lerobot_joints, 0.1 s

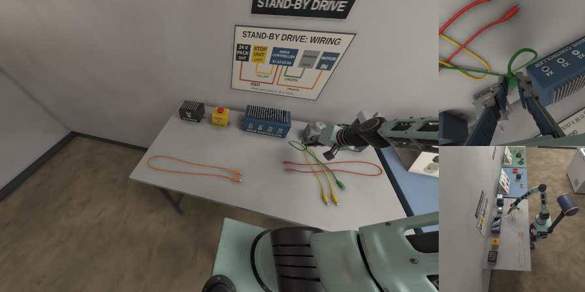R joints 77 36 57 122 -7 16 -18, 519 -140 110, 51 23 -83, 4 96 28, 19. Torso joints 393. Base. Camera -7 153 642, 59 16 -79, 25 -97 0
{"j1.pos": 77.4, "j2.pos": 35.8, "j3.pos": 57.0, "j4.pos": 121.8, "j5.pos": -7.5, "j6.pos": 15.8, "j7.pos": -18.2, "grip.pos": 14, "t1.pos": 393.1, "forward.pos": 0.0, "left.pos": 0.0, "turn_left.pos": 0.0}

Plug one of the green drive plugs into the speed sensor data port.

{"j1.pos": 81.7, "j2.pos": 46.0, "j3.pos": 61.8, "j4.pos": 113.0, "j5.pos": -6.5, "j6.pos": 24.9, "j7.pos": -21.6, "grip.pos": 0, "t1.pos": 393.2, "forward.pos": 0.0, "left.pos": 0.0, "turn_left.pos": 0.0}
